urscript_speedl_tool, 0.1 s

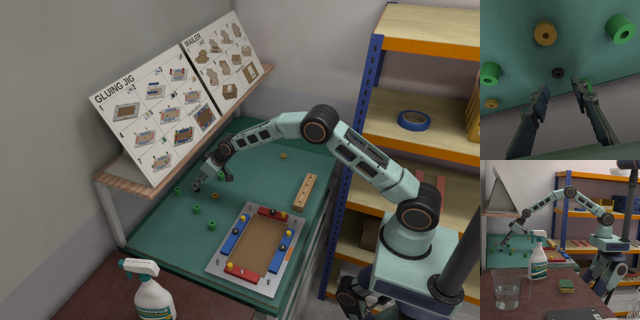R -191 940 1066, -50 83 26, -47 0 -88, 42. Base. Camera 1010, -2 62 79, 100 3 0

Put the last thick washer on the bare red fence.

speedl(in_tool([0.012, 0.001, 0.070, 0.00, 0.00, 0.00]), a=5)
rq_move(177)
set_base([0.000, 0.000, 0.00])
